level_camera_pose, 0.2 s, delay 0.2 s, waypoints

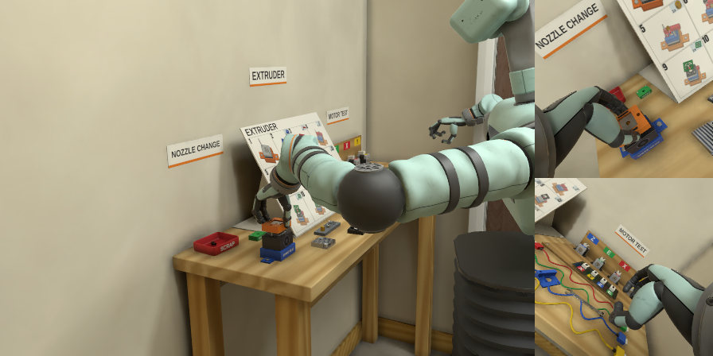R 592 272 1696, -43 90 7, -79 -41 45, 12, tips 15 22 91, 15 56 92, 5 37 62. L 7 327 1015, 15 96 24, 84 0 -54, 35, tips 12 -14 104, 16 -62 105, 3 -62 105. Base. Camera 404, -1 22 98, 100 4 0
R648568674457590507421459545012t500500500i500500500m500500500 L502582504515596524584500446035t500500500i500500500m500500500 B500500500

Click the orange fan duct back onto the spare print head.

R648568674458591507421460546011t500499500m500499501 L502582504515596524585500447021t506453476i501533486m501519493
